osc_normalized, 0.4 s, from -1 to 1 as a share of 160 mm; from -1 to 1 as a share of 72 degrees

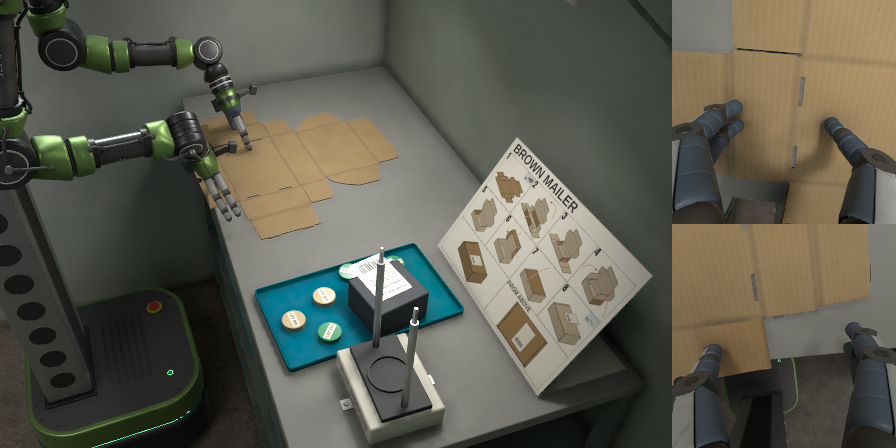R 376 -140 841, 31 -12 -94, -3 -99 12, 126, tips 0 -79 144, 12 74 147, -12 75 146. L 492 138 821, 25 3 -97, 2 -100 -3, 90, tips 0 54 146, 12 -53 147, -12 -53 146. Base. Camera 175 -1364 1814, 28 70 -66, 93 -37 0

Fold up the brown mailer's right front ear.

[0.146, -0.030, 0.212, 0.000, 0.000, 0.000, -1.00, 0.000, 0.022, 0.012, 0.000, 0.000, 0.000, 0.000, 0.000, 0.000, 0.000, 0.000, 0.000, 0.000, 0.000, 0.000, -0.48, 0.000, 0.000, 0.000, 0.000, 0.000, 0.000, 0.000, 0.000, 0.000, 0.000, 0.000, 0.000]
